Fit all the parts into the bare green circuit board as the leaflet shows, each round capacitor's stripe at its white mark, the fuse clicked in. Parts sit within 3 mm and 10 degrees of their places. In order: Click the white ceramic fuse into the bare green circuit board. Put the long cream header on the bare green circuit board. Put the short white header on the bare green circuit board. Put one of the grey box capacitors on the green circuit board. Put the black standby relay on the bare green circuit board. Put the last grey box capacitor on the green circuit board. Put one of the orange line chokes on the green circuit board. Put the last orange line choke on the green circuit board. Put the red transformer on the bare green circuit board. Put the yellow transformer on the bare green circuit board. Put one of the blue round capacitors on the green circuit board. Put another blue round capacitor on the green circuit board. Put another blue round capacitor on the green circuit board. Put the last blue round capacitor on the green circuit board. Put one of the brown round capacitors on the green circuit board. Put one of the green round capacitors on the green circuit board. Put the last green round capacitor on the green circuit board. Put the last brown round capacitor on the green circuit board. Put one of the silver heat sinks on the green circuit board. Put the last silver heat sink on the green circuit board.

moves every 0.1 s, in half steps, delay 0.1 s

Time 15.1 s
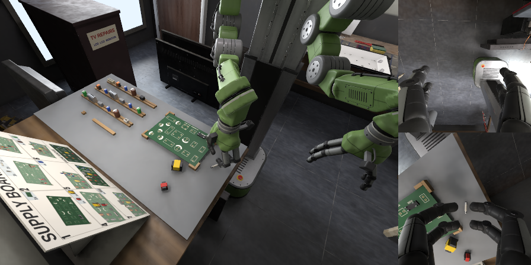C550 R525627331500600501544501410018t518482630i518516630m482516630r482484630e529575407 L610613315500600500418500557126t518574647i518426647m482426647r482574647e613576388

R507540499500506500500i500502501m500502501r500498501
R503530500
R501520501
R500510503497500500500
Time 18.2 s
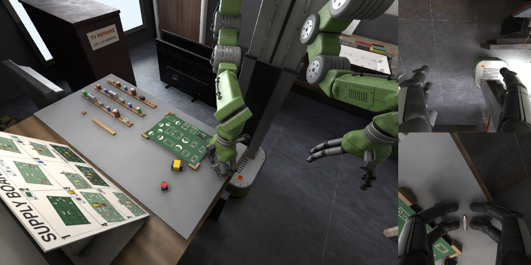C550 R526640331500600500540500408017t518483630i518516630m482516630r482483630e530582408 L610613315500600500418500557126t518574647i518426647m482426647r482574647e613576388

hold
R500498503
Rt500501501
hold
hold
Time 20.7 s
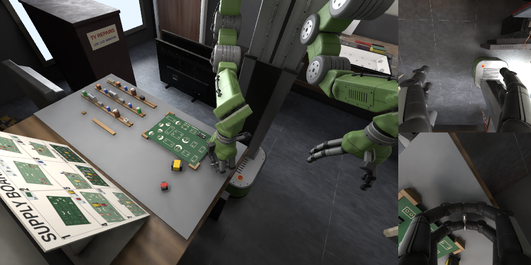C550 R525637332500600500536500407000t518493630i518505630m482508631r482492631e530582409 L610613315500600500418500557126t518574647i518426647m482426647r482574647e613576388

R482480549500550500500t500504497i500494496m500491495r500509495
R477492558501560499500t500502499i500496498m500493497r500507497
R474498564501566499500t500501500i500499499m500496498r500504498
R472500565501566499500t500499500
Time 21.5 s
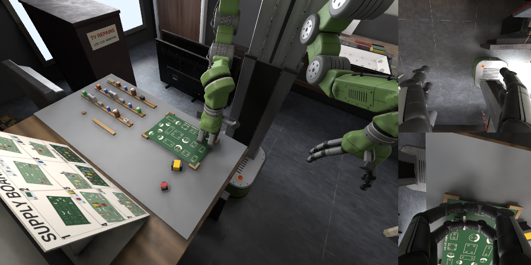C550 R516632353500600499458499409000t518491630i518505630m482508631r482492631e528589428 L610613315500600500418500557126t518574647i518426647m482426647r482574647e613576388

R492506518500518500500i500498499
R497508511501508501500
R498510507
R500506503t500501499
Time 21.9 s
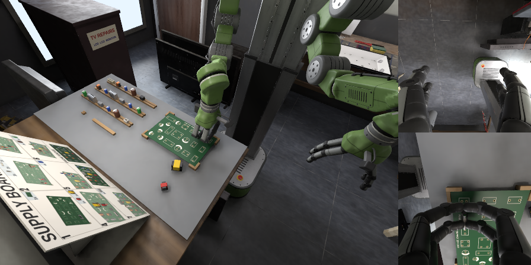C550 R514633358500600500443500418000t518492630i518505630m482508631r482492631e528591431 L610613315500600500418500557126t518574647i518426647m482426647r482574647e613576388

hold
hold
R500500503
R500502503
R497502503
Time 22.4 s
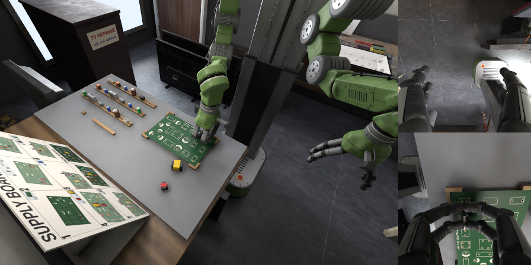C550 R514635358500600500443500418000t518492630i518505630m482508631r482492631e528591431 L610613315500600500418500557126t518574647i518426647m482426647r482574647e613576388

R497504503
R500506503
R500506503
R500506503
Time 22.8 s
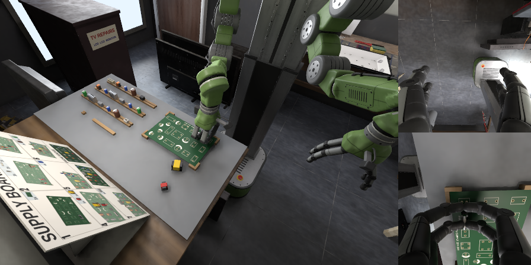C550 R514635358500600500443500418000t518492630i518505630m482508631r482492631e528591431 L610613315500600500418500557126t518574647i518426647m482426647r482574647e613576388

R500508503
R500508503
R500510503
R500510503
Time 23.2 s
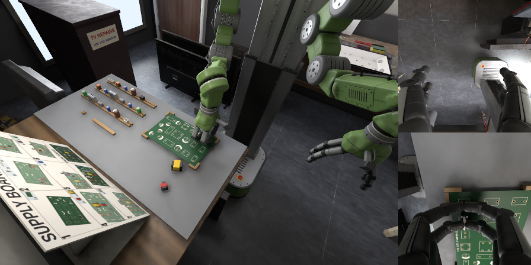C550 R513636358499600500443500418000t518492630i518505630m482508630r482492630e528592431 L610613315500600500418500557126t518574647i518426647m482426647r482574647e613576388

R500508503
hold
hold
R499500501500500500500
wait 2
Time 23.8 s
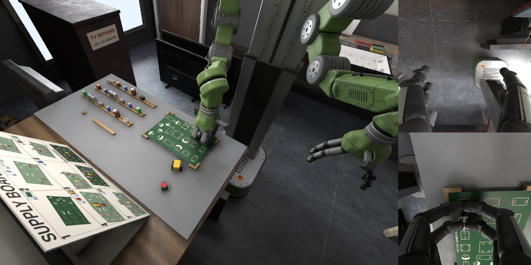C550 R513636358499600500443500418000t518492630i518505630m482507630r482491630e528592431 L610613315500600500418500557126t518574647i518426647m482426647r482574647e613576388

hold
R500500503
hold
hold
hold
R500498503
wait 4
Rt500499500i500501500m500499499r500502499
Rt500496500i500505500m500503499r500497499
Rt500494501i500509501m500507500r500494500
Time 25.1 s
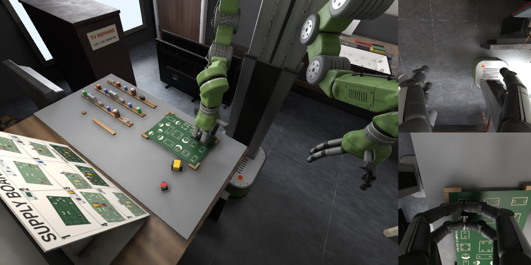C550 R513636358499600500443500418000t518492630i518506630m482508631r482491631e528592431 L610613315500600500418500557126t518574647i518426647m482426647r482574647e613576388

Rt500494501i500508501m500507500r500494500
hold
hold
Ri500501500
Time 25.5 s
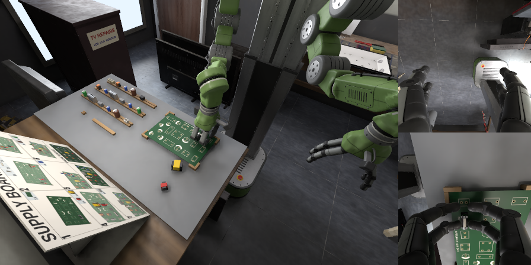C550 R513636358499600500443500418013t518485631i518514631m482514630r482486631e528592431 L610613315500600500418500557126t518574647i518426647m482426647r482574647e613576388

hold
R500494503
R500486503
R500462503499500499500
R500440503
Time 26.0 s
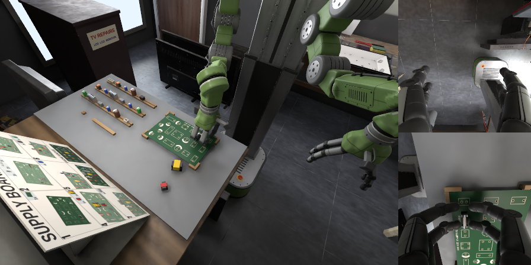C550 R513635358499600500443500418014t518485631i518515631m482515630r482485631e528591431 L610613315500600500418500557126t518574647i518426647m482426647r482574647e613576388

R501444501
R501462501
R500480503
hold
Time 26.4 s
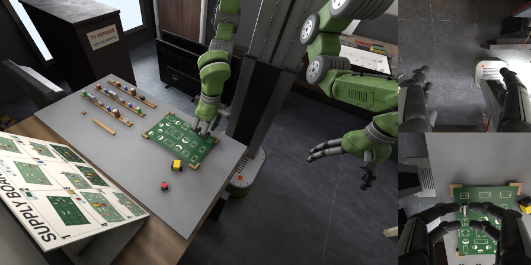C550 R514624358500600499443500418014t518485631i518515631m482515630r482485631e527586430 L610613315500600500418500557126t518574647i518426647m482426647r482574647e613576388

hold
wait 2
Rt500499502i500502502m500502502r500498502
Rt500488510i500513510m500513510r500487510
Rt500470516i500534517m500534517r500466517
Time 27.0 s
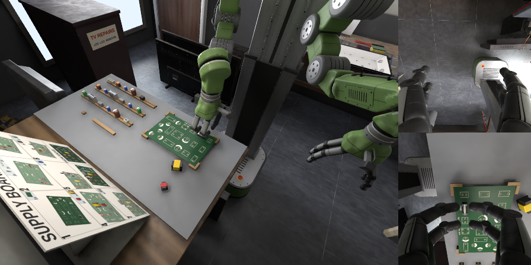C550 R513624358500600500443500418015t518484631i518515631m482515631r482485631e527585430 L610613315500600500418500557126t518574647i518426647m482426647r482574647e613576388

Rt500450514i500545515m500545515r500455515
Rt500457505i500541506m500541506r500459506
Rt500473499i500527499m500526500r500473499
Rt500489498i500515498m500515498r500485498
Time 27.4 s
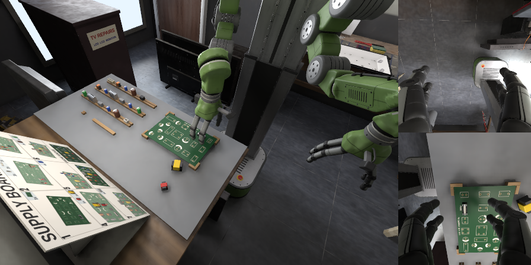C550 R513624358500600500443500418105t518437649i518559649m482559649r482441649e527585430 L610613315500600500418500557126t518574647i518426647m482426647r482574647e613576388

Ri500508498r500492498
Rr500497499
hold
Rt500508500i500495500m500495500r500505500
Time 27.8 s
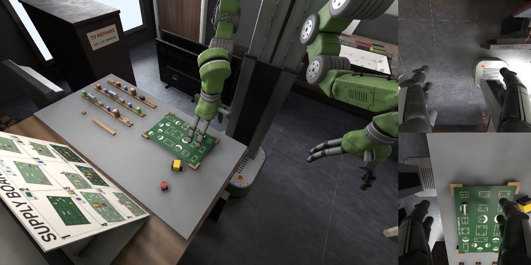C550 R514624358500600500443500418126t518426647i518574647m482574647r482426647e527585430 L610613315500600500418500557126t518574647i518426647m482426647r482574647e613576388

R496500504t500512500i500489500m500489500r500510500
R488500511t500511499i500488500m500489499r500512500e497490505 Le500502500
R475498520501500501500t500508499i500489499m500490499r500511499
R456498532t500505500i500489500m500489500r500511500
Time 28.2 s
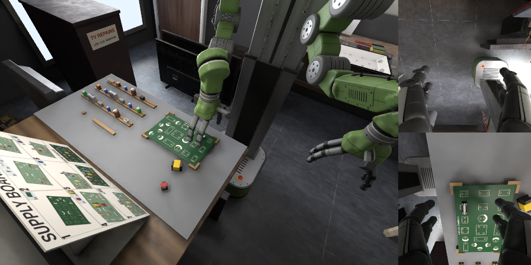C550 R512624358500600500443500418110t518438647i518564647m482564647r482436647e527585430 L610613315500600500418500557126t518574647i518426647m482426647r482574647e613576388

R435500545501500501500t500505500i500488500m500488500r500512500
R415498558503500503500t500505500i500487500m500488500r500513500
R397498571t500506500i500488500m500489500r500512500
R385498579504500504500t500507500i500488500m500488500r500512500
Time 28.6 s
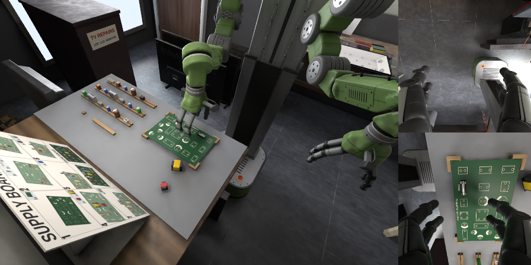C550 R499624367499600501443500418089t518445647i518550647m482550647r482450647e525584436 L610613315500600500418500557126t518574647i518426647m482426647r482574647e613576388

R379500584t500508500i500488500m500488500r500512500
R379500587504500507500t500509500i500488500m500488500r500512500
R381498586504500507500t500509500i500488500m500488500r500512500
R381496586504500507500t500509500i500488500m500488500r500512500
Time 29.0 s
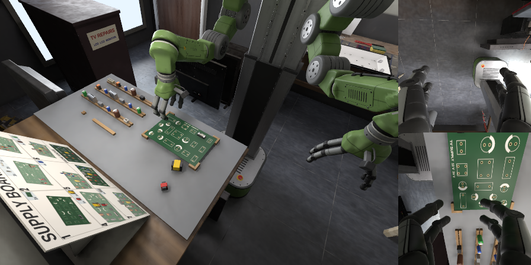C550 R474624384497600503443500418066t518454647i518536647m482537647r482464647e521583441 L610613315500600500418500557126t518574647i518426647m482426647r482574647e613576388

R382498587505500506500t500511500i500488500m500488500r500512500
R383498591505500506500t500512500i500490500m500488500r500510500
R383498591t500512500i500495500m500495500r500505500
R386498591503500506500t500512500i500496500m500495500r500504500
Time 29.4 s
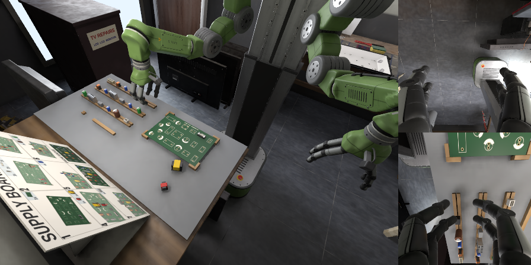C550 R449623402494600505443501418039t518467647i518522647m482523647r482478647e513582443 L610613315500600500418500557126t518574647i518426647m482426647r482574647e613577388

R387498593504500507500t500503500
R389496592504500507500t500503499i500492498m500491498r500508498
R389496594504500507500t500504500i500499500m500499500r500501500
R393496590504500507500t500504499i500498499m500497499r500502499
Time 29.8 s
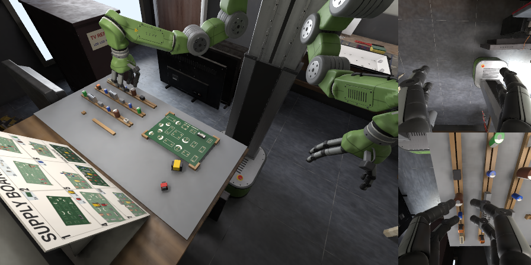C550 R424623421491599507443500418026t518476647i518517646m482517647r482483646e499581444 L610613315500600500418500557126t518574647i518426647m482426647r482574647e613577388

R402496585504500507500t500506498i500494498m500495498r500506498
R414498575504500507500t500502500i500502500m500503500r500498500
R430500563t500501501i500504501m500504501r500496501
R449502545
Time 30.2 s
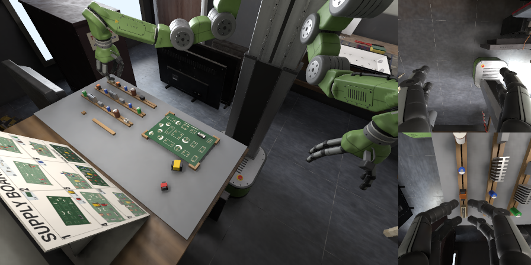C550 R403623439488599509443501418015t518482645i518513645m482513645r482487645e485577448 L609613316500600500418500557126t518574647i518426647m482426647r482574647e613576388

R469510528501500504500
R484518515
R494518505
R500512500
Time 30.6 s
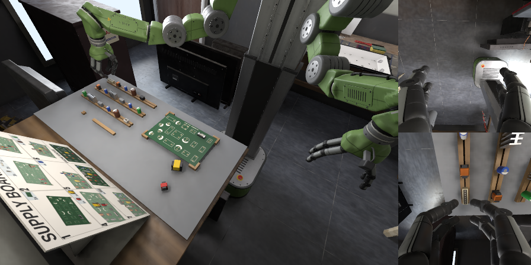C550 R395626446487599510443501418021t518482647i518518646m482518646r482482646e479576450 L609613316500600500418500557126t518574647i518426647m482426647r482574647e613577388

R503506500
hold
hold
hold
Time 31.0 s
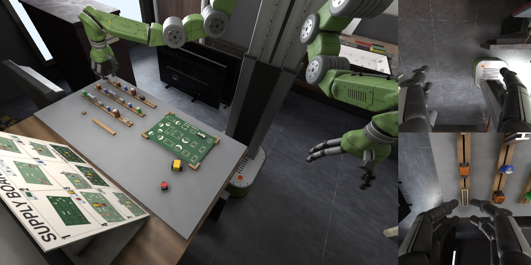C550 R395628446486599510443500418021t518482647i518518646m482518646r482482646e479577450 L609613316500600500418500557126t518574647i518426647m482426647r482574647e613577388

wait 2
R504498499
R506498497
hold
R503498500
hold
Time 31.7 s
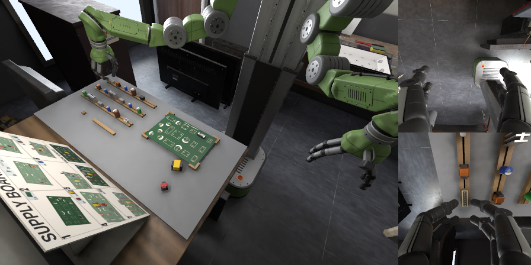C550 R395628446486599510443500418021t518482647i518518646m482518646r482482646e480577450 L609613316500600500418500557126t518574647i518426647m482426647r482574647e613577388

hold
R503504500
R501512499
R501518499
R500518500t500502500i500498500m500498500r500502500
R503514500t500505500i500496500m500495500r500504500
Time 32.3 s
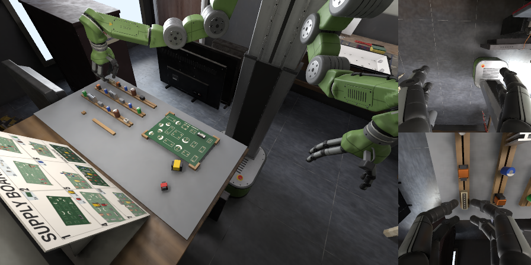C550 R395631446486599510443500418021t518482647i518518646m482518646r482482646e480578450 L609613316500600500418500557126t518574647i518426647m482426647r482574647e613577388

R503506500t500505500i500496500r500504500
Rt500505500i500496500m500495500r500504500
Rt500505500i500496500m500495500r500504500
Rt500505500i500496500m500495500r500504500
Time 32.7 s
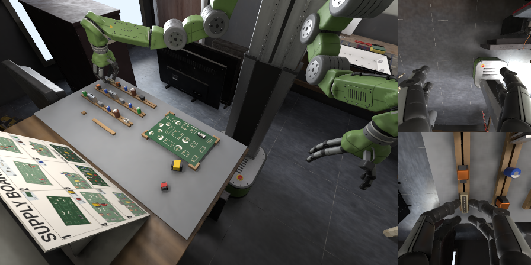C550 R395633446486599510443500418012t518487647i518514646m482513647r482485646e480579450 L609613316500600500418500557126t518574647i518426647m482426647r482574647e613577388

Rt500500499i500501500m500495500r500504500
Rt500499499m500495500r500505500
Ri500500499m500495500
Ri500499500r500505500
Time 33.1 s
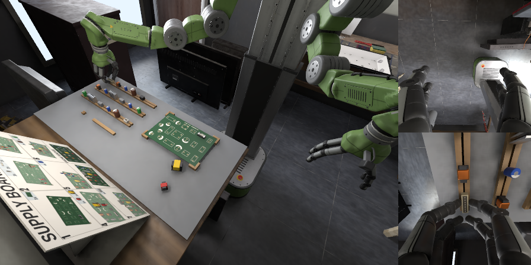C550 R395633446486599510443500418011t518488647i518515647m482508647r482490646e480579450 L609613316500600500418500557126t518574647i518426647m482426647r482574647e613577388

Rt500502499i500496498m500496498r500503498
Rt500511495i500484493m500484491r500516492
Rt500519491i500473486m500473483r500526484
Rt500522489i500470484m500470480r500530481
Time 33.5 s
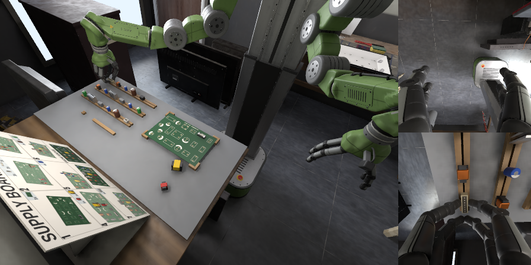C550 R395633446486599510443500418008t518488646i518512645m482505646r482493646e480579450 L609613316500600500418500557126t518574647i518426647m482426647r482574647e613577388

Rm500471481r500529482
R503492500
R503482500
R506468495
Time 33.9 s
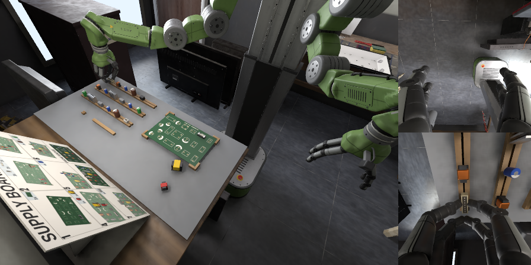C550 R395633446486599510443500418006t518490645i518512645m482504645r482494645e480579450 L609613316500600500418500557126t518574647i518426647m482426647r482574647e613577388

R513456488
R525462474
R538474458
R551488441
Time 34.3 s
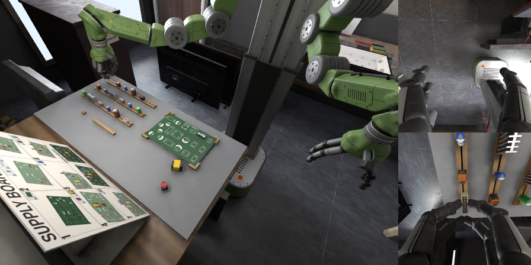C550 R397625443486598510443500418006t518490645i518512645m482504645r482494645e481577449 L609613316500600500418500557126t518574647i518426647m482426647r482574647e613577388

R563494427
R577498418
R587498411
R595500412
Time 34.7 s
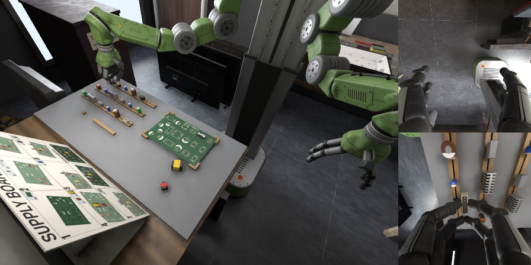C550 R410624428485598510443500418006t518490645i518512645m482504645r482494645e491581444 L609613316500600500418500557126t518574647i518426647m482426647r482574647e613577388

R601500415
R606500418
R612500418
R618500421
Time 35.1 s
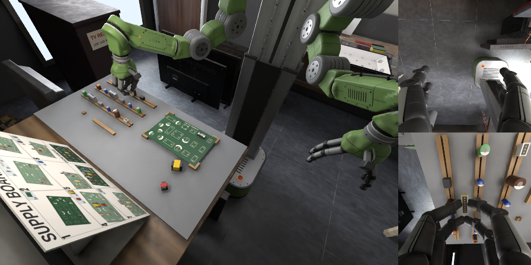C550 R431624410485598510443500418006t518490645i518512645m482504645r482494645e504585441 L610613315500600500418500557126t518574647i518426647m482426647r482574647e613577388

R622500426
R620500433
R615502440
R598504450
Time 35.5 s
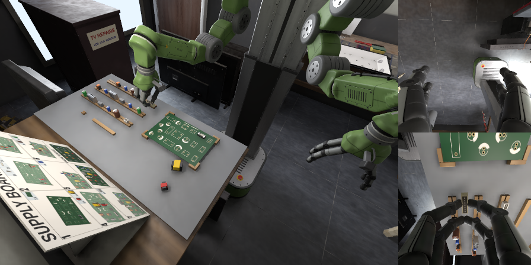C550 R456624394485598510443500418006t518490645i518512645m482504645r482494645e516587440 L610613315500600500418500557126t518574647i518426647m482426647r482574647e613577388

R576508462
R551514476
R531522486
R516524494
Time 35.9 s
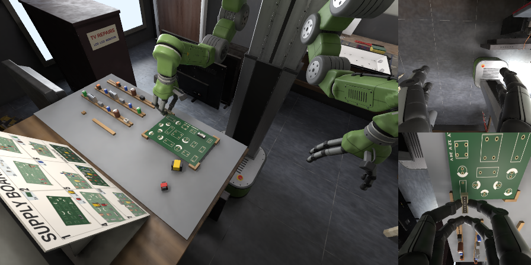C550 R473625385485598510443500418006t518490645i518512645m482504645r482494645e522588440 L610613315500600500418500557126t518574647i518426647m482426647r482574647e613577388

R507520499
R501512501
R501506501
hold
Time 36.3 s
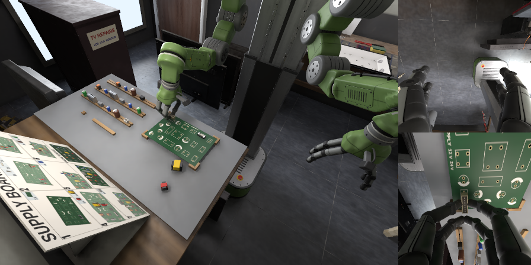C550 R475630384486598510443500418006t518490645i518512645m482504645r482494645e522591441 L610613315500600500418500557126t518574647i518426647m482426647r482574647e613577388

hold
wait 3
R497500503
hold
hold
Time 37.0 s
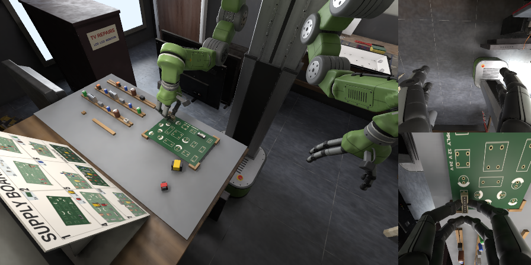C550 R475630384486598510443500418006t518490645i518512645m482504645r482494645e522591441 L610613315500600500418500557126t518574647i518426647m482426647r482574647e613577388

hold
R501500504
R501502504
R501506504
R501506501
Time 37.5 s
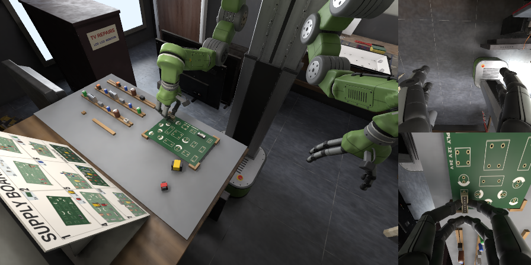C550 R475630385486598510443500418006t518490645i518512645m482504645r482494645e522591441 L610613315500600500418500557126t518574647i518426647m482426647r482574647e613577388

R501504501
R501502501
hold
hold
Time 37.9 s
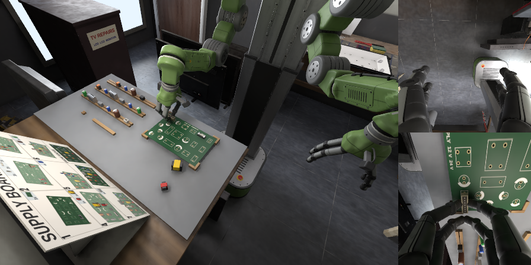C550 R475632385486598510443500418006t518490645i518512645m482504645r482494645e523592441 L610613315500600500418500557126t518574647i518426647m482426647r482574647e613577388

R500500503
hold
hold
R500500500
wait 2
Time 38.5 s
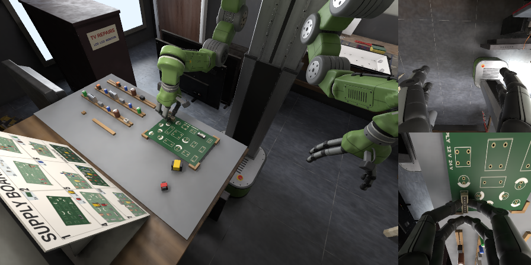C550 R475632384486599510443500418006t518490645i518512645m482504645r482494645e523592441 L610613315500600500418500557126t518574647i518426647m482426647r482574647e613577388

R500498503t500512495i500483493m500483491r500517492
Rt500501500i500498500m500498500r500502500
R501498501t500499500i500501500m500501500r500499500
R501498501t500499499m500501499r500499499
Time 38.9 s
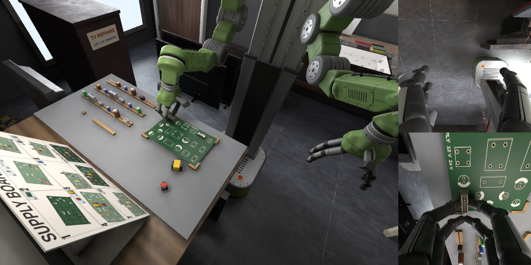C550 R475632384486599510443500418008t518489646i518513646m482505646r482493646e523592441 L610613315500600500418500557126t518574647i518426647m482426647r482574647e613577388

Rt500498499i500501499m500501499r500499499
R500498503i500502499m500502499r500498499
R500492503500498500500t500496500i500504500m500503500r500497500
R496484501501496501500t500498500i500503500m500503500r500497500
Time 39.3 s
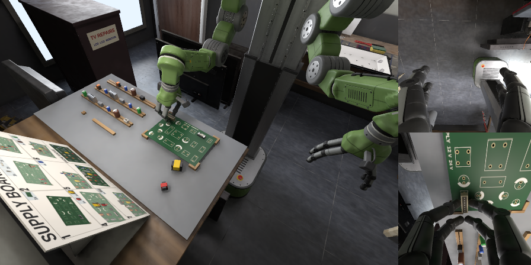C550 R475631385486598510443500418012t518486645i518515645m482507645r482491645e523592441 L610613315500600500418500557126t518574647i518426647m482426647r482574647e613577388

R487474498501488501500t500493501i500507501m500513501r500490501
R478470496501478504500t500495501i500505501r500490501
R464478492503464506500i500503501m500510501
R452488489504452507500
